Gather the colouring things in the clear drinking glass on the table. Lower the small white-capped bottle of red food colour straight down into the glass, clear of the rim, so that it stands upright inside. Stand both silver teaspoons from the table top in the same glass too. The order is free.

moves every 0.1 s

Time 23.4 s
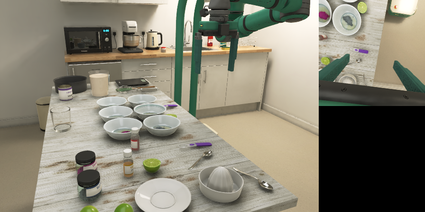C519 R552549480500600500594500535128e637492525

R500500500500500500495
R495502498501498500500
R486506496502494501490
R474511492504490502500
R465515488506485503490
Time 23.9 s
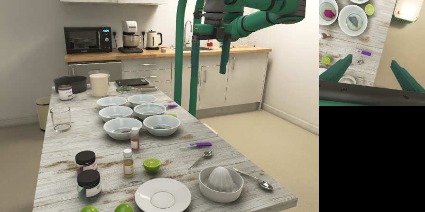C519 R544553478498600504589500545102e631494522

R459517487507483504500
R458518486506482505490
R457518486505482505500
R456519486505482505489
R456518486505482506500
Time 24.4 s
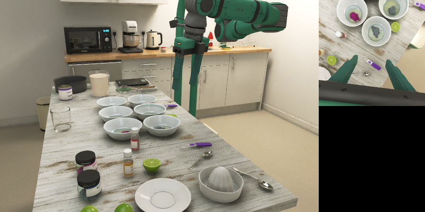C519 R521563471487598514570499572082e612502516

R457518485505482507490
R457518485504482507500
R457519485503481507490
R457518485503481507500
R458518485503482508491
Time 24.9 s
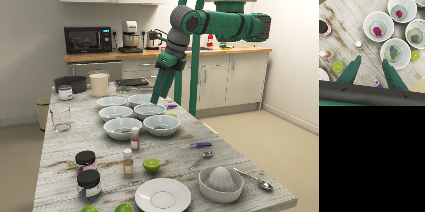C519 R498572463470594515542499591052e596512513

R458519486502482508500
R461521486501482508494
R465524488501482509500
R472528489500482509500
R481529493500485507500
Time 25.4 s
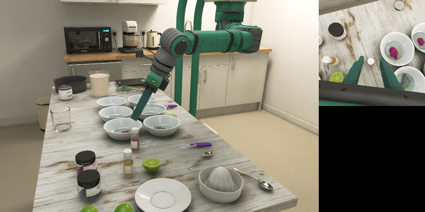C519 R480586456454589506511499599047e589522513

R491525497500488505500
R497517499499493504500
R498506501
R498501501
R497499501500500500500
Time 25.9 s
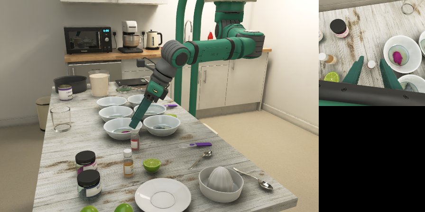C519 R478591457450587501503500600047e592528513

R500500500
R503500498
R503500498
R503504498
R505510499
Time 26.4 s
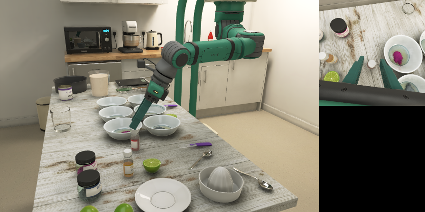C519 R479593456450587501502500600047e592528513

R505514499
R502514499
R500510500
R500505501
hold
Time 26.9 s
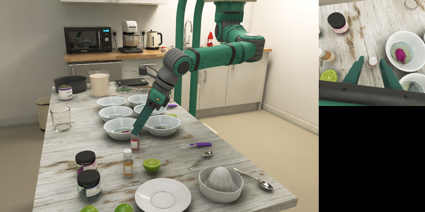C519 R480598456450587501502500600047e593531514

R500500500500500500471
hold
hold
hold
hold
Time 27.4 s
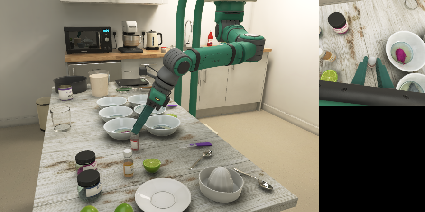C519 R480598456450587501502500600024e593531514

hold
hold
hold
hold
R500499501
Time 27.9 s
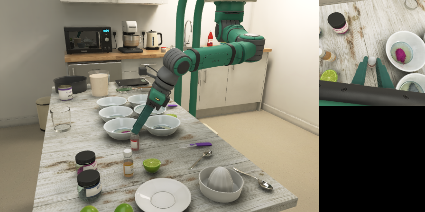C519 R480598456450587501502500600024e593531514

hold
hold
R500498500
R500489500
R500477500500499500500
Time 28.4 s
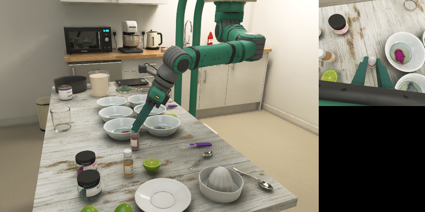C519 R480595456450587501502500600024e593530513

R499462501
R496452502500499500500
R488450507500498500500
R477454512500498500500
R465466519500497500500
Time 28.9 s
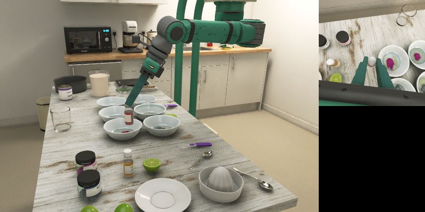C519 R473571460450587499498500600024e591517513

R457480523500497500500
R452491525500497500500
R451496526500497501500
R451498526500496501500
R451498526500496500500
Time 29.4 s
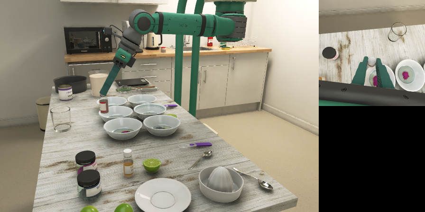C519 R448568473450587496492500600024e573512516

R451498526500497500500
R451498526500497501500
R451498526499497501500
R451499527499497500500
R451499526500496500500
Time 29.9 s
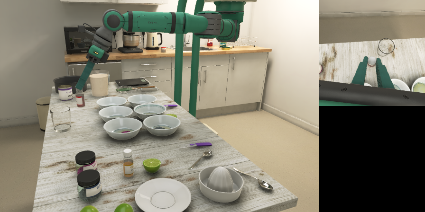C519 R421567488451587493486500599024e550510524

R452498525500496500500
R453499525499497501500
R457502523499497501500
R468508516
R481511510500498500500
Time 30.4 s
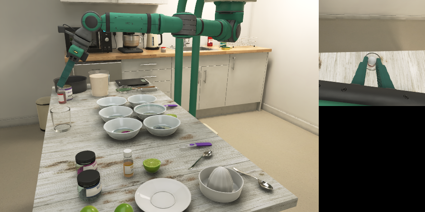C519 R400569499451587491482500598024e527511538

R492508503
hold
hold
hold
hold
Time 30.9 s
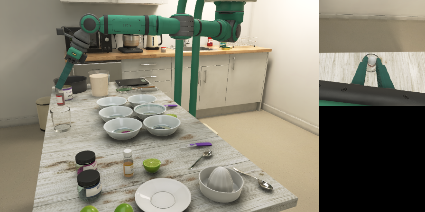C519 R399571500451587490481500598024e525512540

hold
R501500499
hold
hold
R500499500
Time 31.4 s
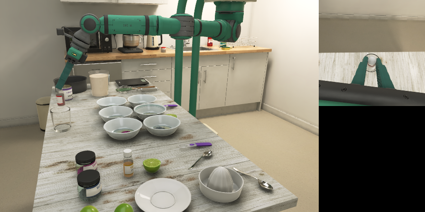C519 R399571499451587490481500598024e525512540

hold
hold
R501510501
R501521502500501500500
R500531501
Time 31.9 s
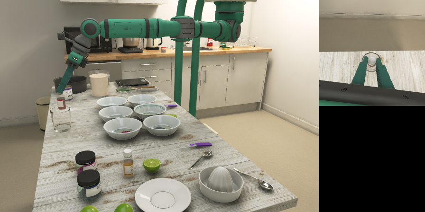C519 R399576500451587491481500598024e525514539

R500535501
R500537500
R501535500
R500527500
R500518500
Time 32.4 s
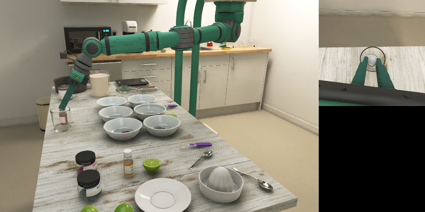C519 R399594500451587491481500598024e525524539

R500508500
hold
R500500500
hold
hold
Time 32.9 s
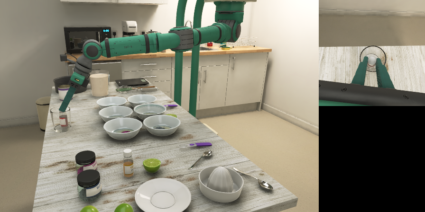C519 R399595500451587491481500598024e525525540

hold
R500499500500500500510
R500499500500500500507
hold
hold
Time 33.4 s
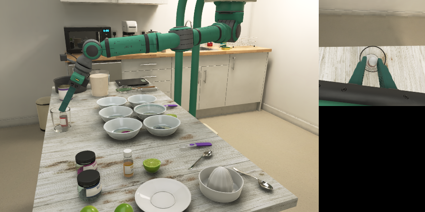C519 R399595500451587491481500598031e525525540

hold
hold
R501489500
R504477499
R516470492499502498500
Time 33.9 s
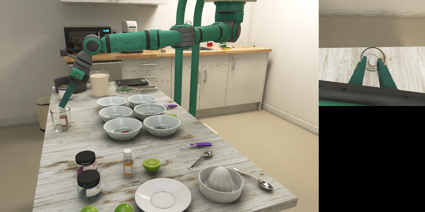C519 R401589499451587491482500598031e526522539

R530472485498505497500
R544483479498508495500
R551495476498509494500
R553502476498510493500
R554502475498510493500
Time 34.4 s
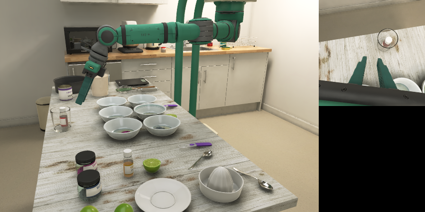C519 R425583488459591493497506600031e544516527

R553501475498510493500
R554501475498510494500
R554502475498510494500
R554502475498510493500
R553501476498510493500
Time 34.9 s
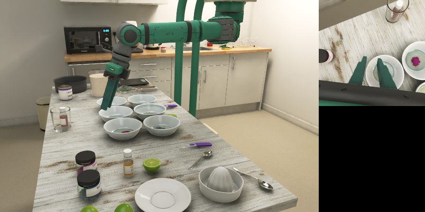C519 R453584474468595496516510598031e562514519

R554502475498510493500
R554502475498510493500
R553502475498510493500
R554501475498509493500
R554501475498509493500
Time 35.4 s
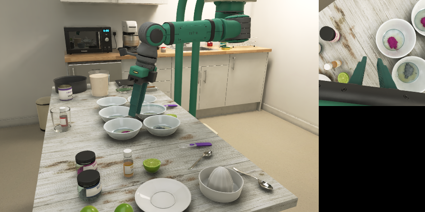C519 R482585461479598497535511593031e578513515

R554501475498510493500
R554501474498510493500
R554501475497510493500
R554502475497510493500
R554502475498510493500
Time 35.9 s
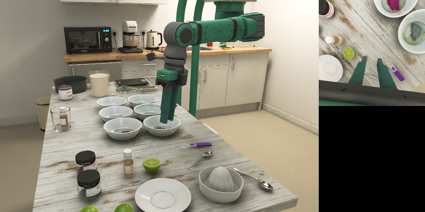C519 R511586447490599495553509584031e591511513

R554502475498509494500
R554501475497509494500
R554501474497510493500
R553501475497510493500
R554502475497510493500
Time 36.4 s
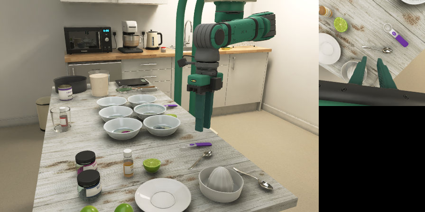C519 R540586434500600491568506573031e601511514

R555502475498510493500
R553505475498509493500
R550516477497509494500
R543528480497509494500
R531540485498506495500
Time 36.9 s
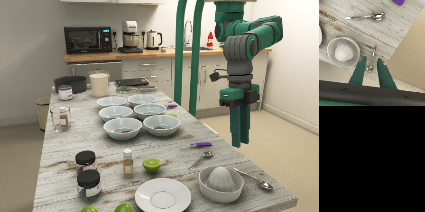C519 R565595422509599487580501560031e609514514

R518546491499503497500
R508542496499502499500
R502530499
R500515499
hold
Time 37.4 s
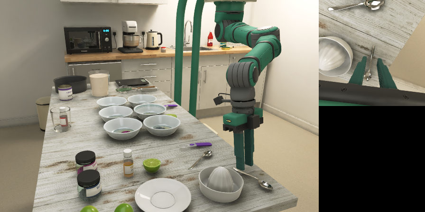C519 R568611420510598486581500558031e608524514

hold
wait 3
R500500501
R499500501
hold
hold
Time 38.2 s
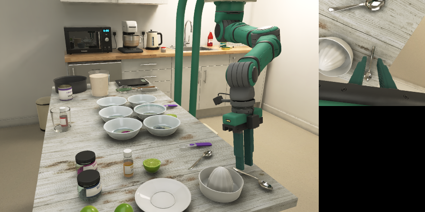C519 R568611420510598486581500558031e608524514

hold
R500506500500498500500
R500512501
R499514501500498500500
R500512501
hold
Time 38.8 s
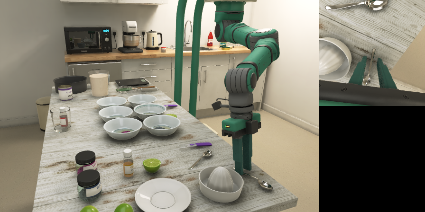C519 R568616421511598486580500560031e607527514

R501502500
hold
R500500500500500500469
hold
hold
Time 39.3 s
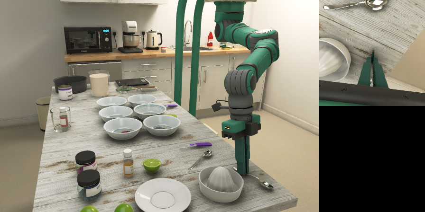C519 R568617421511598486580500560007e607527514

hold
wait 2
R500489499
R499476499500499501500
R496462500501497502500
R492454500501495504500
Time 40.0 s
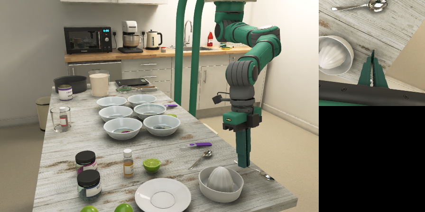C519 R567608421510599486579501562007e608522514

R481450502501492507500
R472454505501490509500
R460464510501489509500
R453473514501488510500
R448482517501488510500
